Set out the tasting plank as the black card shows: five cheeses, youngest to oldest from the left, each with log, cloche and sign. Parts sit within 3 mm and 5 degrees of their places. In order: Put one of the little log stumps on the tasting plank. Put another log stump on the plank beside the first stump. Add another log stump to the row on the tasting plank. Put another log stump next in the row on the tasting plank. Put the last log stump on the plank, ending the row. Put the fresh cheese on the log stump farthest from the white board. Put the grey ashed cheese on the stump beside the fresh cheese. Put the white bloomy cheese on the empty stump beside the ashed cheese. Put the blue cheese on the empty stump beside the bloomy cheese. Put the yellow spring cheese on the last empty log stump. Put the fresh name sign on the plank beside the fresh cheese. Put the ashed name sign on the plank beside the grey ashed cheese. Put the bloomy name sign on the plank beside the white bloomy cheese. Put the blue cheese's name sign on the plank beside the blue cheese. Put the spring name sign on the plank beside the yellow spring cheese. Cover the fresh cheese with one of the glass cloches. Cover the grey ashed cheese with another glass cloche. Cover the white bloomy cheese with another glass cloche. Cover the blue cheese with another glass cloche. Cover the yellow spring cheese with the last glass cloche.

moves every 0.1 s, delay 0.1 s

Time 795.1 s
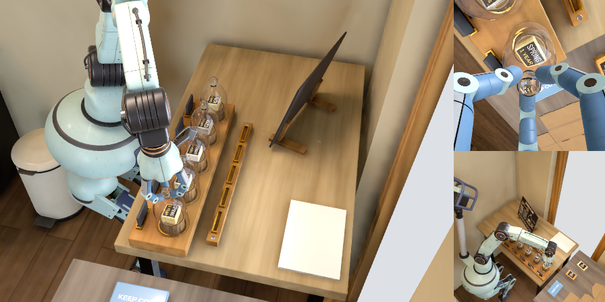C546 R467714424505600506528504404018t500484645i514507645m483507646e443637503

hold
Rm520493489
Rt500510495i488494494m514495493
Rt500503499i496498499m504498499
Rt500499500i501500500m499500500
Rt500496500i503501500m497501500
Rt500495500i505503500m496503500
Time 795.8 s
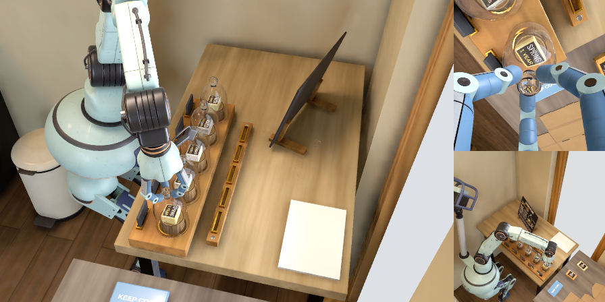C546 R467714424505600506528504404020t500482646i515508646m482508646e443637503

Rt500485500i513508500m488508500
Rt500487501i513509501m491507501
Rt500492501i509506501
Ri503502501m498503501
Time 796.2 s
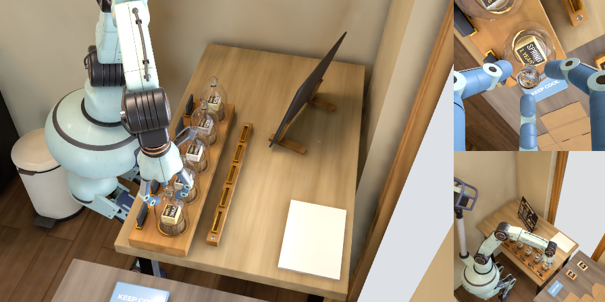C546 R467714424505600506528504404047t500468646i527515646m473514646e443637503

Rm499502500
R500498500
R500492500
R499483500
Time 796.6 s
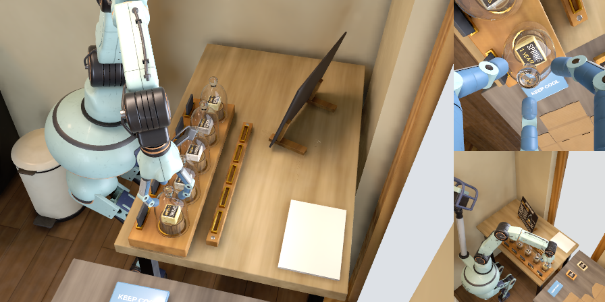C546 R467713424505600506528504404050t500468647i529516647m471516647e443637503

R496471501t500499500
R491463502499500501500
R483459502498500502500
R476462503497500502500
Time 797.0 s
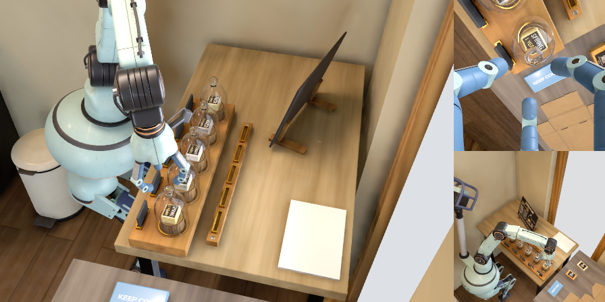C546 R464700424504600504528503404050t500467647i529516647m471517647e442635506

R469467504497500502500
R467474505497500503500
R473486504
R481495502
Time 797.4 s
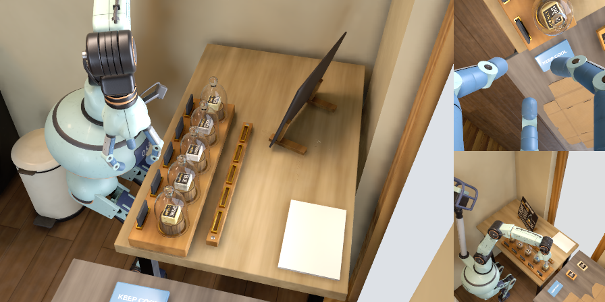C546 R450686426501600500528500404051t500467647i529516647m471517647e438631512

R490499501500500501500
hold
hold
hold
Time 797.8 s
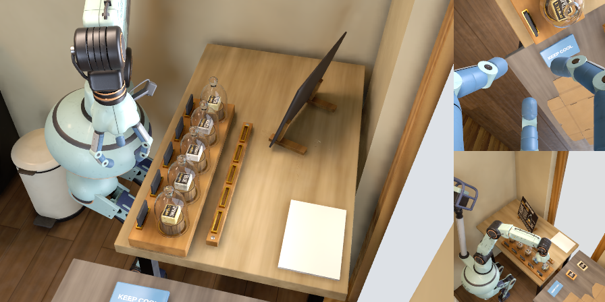C546 R447686426500600500528500404051t500467647i529516647m471517647e437631513

R508506499t500505500i495498500m504497500
R518512498501500499500
R527518497502500498500t500505500i496498500m504498500
R532523497502500498500t500504499i494496498m505497498
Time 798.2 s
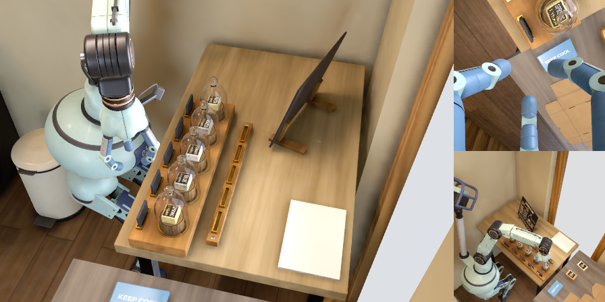C546 R452689426501600501528501404043t500471647i525515647m474514647e438632512

R533528497502500498500t500501500i499499500m501500500
R530528497502500497500
R522526498
R512521500501500498500
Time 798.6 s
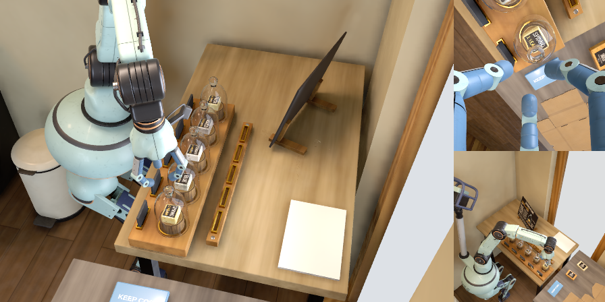C546 R466701425504600504528503404038t500473646i523513647m476514646e442635507

R505511500
R501504500
hold
hold
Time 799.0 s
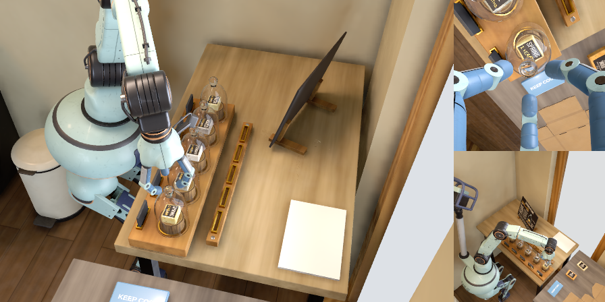C546 R468706425505600505528503404039t500473647i523513647m476514646e443636505

R500506500
R499512499
R499515499
R499515500
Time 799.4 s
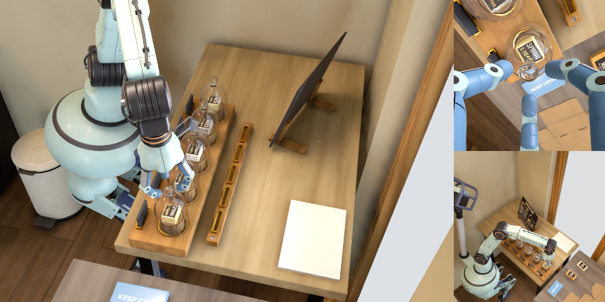C546 R468709424505600505528503404039t500473647i523513647m476514646e443636505

R500512500
R500508500
R500504500
R500501500
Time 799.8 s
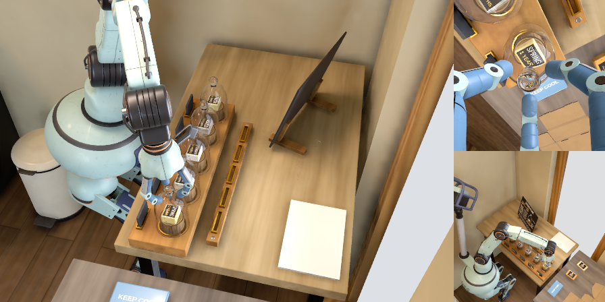C546 R468714424505600505528503404039t500473647i523513647m476514646e443636505

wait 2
Rt500512500i489494500m510494500
hold
Rt500512500i489493500m511494500
Rt500500499i499499500m505497500
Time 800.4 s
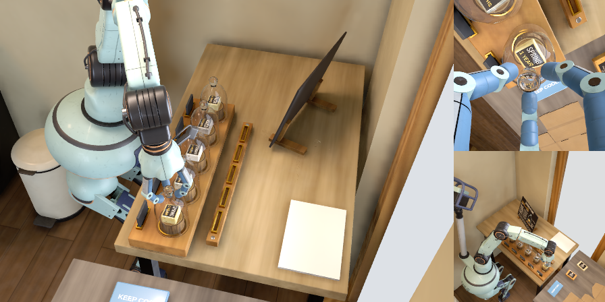C546 R468714424505600505528503404024t500481647i517510647m482510647e443636505

Rt500503499i496497498m501499499
Rt500509496i488493493m508495495
Rt500517492i480489488m516491490
Rt500520490i476486484m521488486
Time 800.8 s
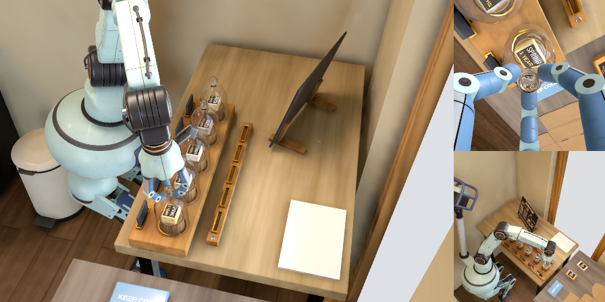C546 R468714424505600505528503404019t500482647i515509647m485508646e443636505

R500499500t500516492i480487488m518490489
R500497500t500513494i484488491m515492492
R500495500
R500495499
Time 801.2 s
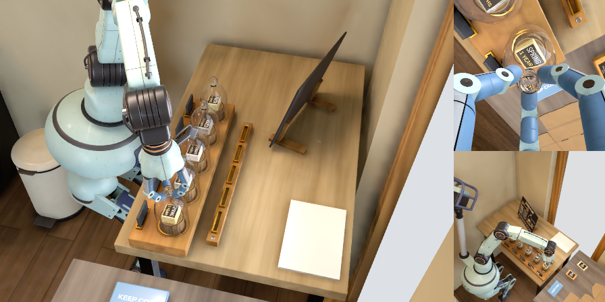C546 R468713424505600505528503404018t500483647i514509647m486508646e443636505

R500496499i483488490
R499497499
R499498499t500515493i481487488m517491490
Rt500517492i479486487m519489489
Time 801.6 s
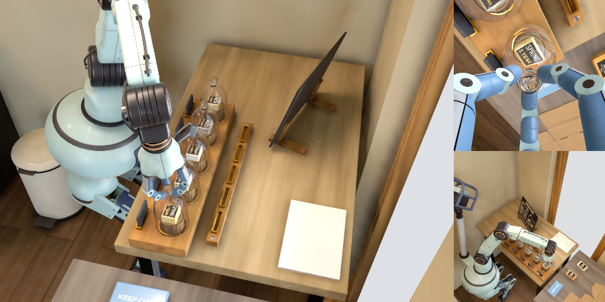C546 R468712424505600505528503404018t500483647i514509647m486508646e443636504

Rt500518491i477485485m521488487
hold
R500499500
R500500500i478484485m521489487
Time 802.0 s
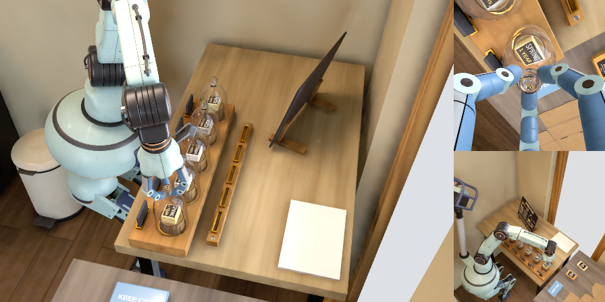C546 R468712424505600505528503404017t500483647i514509647m486508646e443636504

R500502500
R501503501
R501503501
R500502500
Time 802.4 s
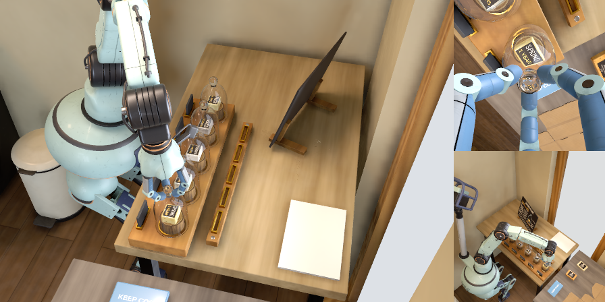C546 R468713424505600505528503404017t500483647i514509647m486508646e443636504

R499502500
R500502500
hold
R500500500
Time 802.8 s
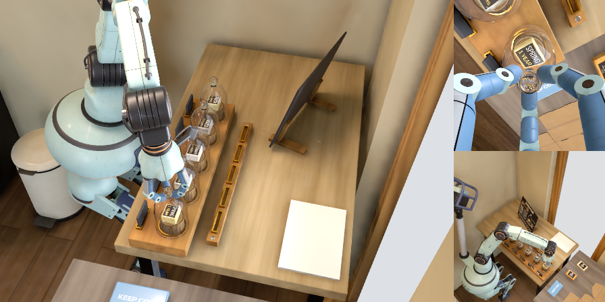C546 R468714424505600505528503404017t500483647i514509647m486508646e443636504

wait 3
R500500500t500509496i488491494m511494495
Rt500499500i499500500m501500500
Rt500498500i502501500m498501500
Rt500496500i503502500m497502500
Rt500491500i509505499m491505500
Rt500485500i515508499m486508500
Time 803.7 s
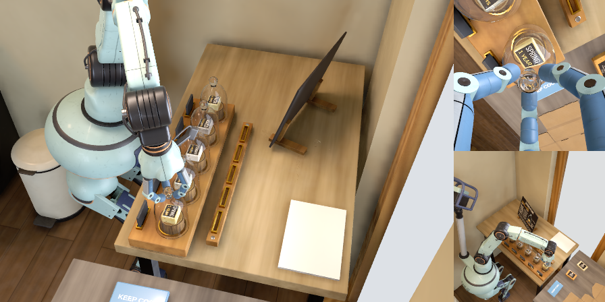C546 R468714424505600505528503404024t500479647i517511648m483510646e443636504

Rt500489499i511506499m489506500
Ri506503500m494504500
Rt500499500
hold
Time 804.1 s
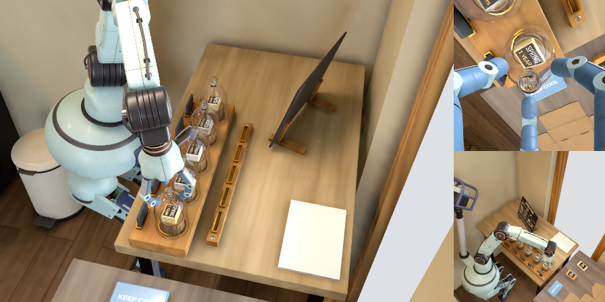C546 R468714424505600505528503404050t500467646i529517647m472516647e443636504

R500495500
R500487500
R498476501
R494465501500500501500
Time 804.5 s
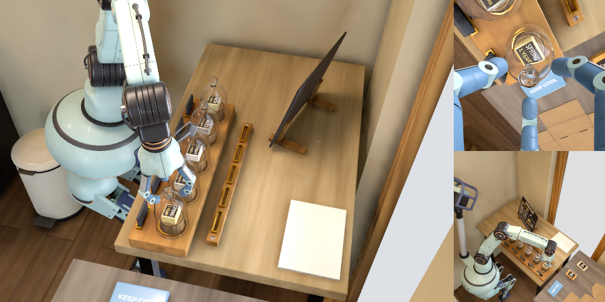C546 R468710424505600505528503404050t500467647i529517647m472517647e443636505

R488460502
R481461502499500502500
R473464503498500503500
R468469504497500503500
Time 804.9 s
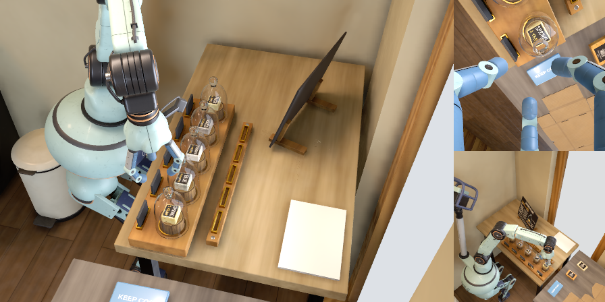C546 R461693425503600503528502404050t500467647i529517647m472517647e441634507

R469478504
R474490504499500502500
R484498502
hold
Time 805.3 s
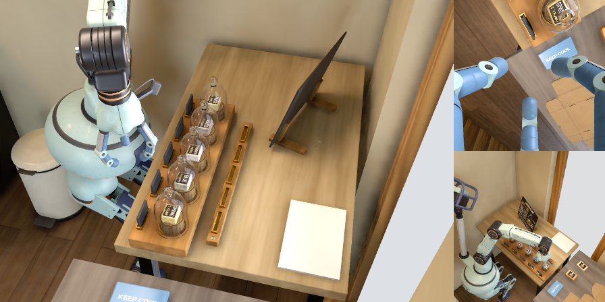C546 R448685426500600500528500404050t500467647i529517647m472517647e437631512

hold
hold
hold
hold
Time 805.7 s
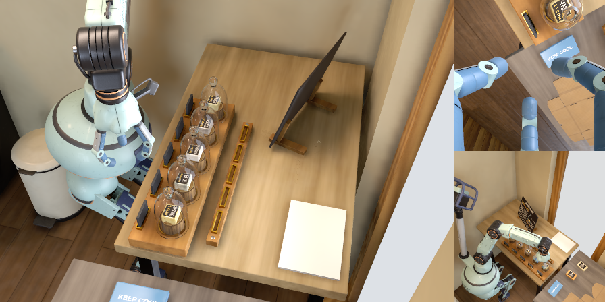C546 R448685426500600500528500404050t500467647i529517647m472517647e437631512

hold
hold
hold
hold
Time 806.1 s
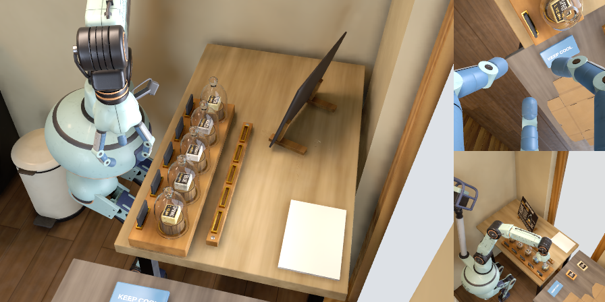C546 R448685426500600500528500404050t500467647i529517647m472517647e437631512

hold
hold
hold
hold
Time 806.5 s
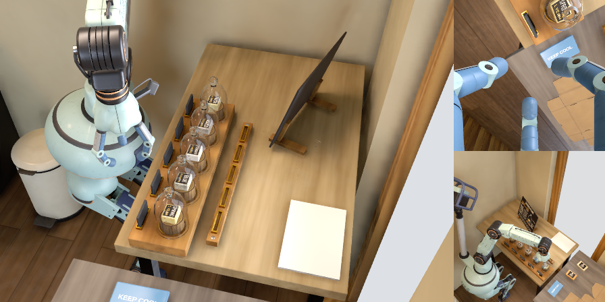C546 R448685426500600500528500404050t500467647i529517647m472517647e437631512

done
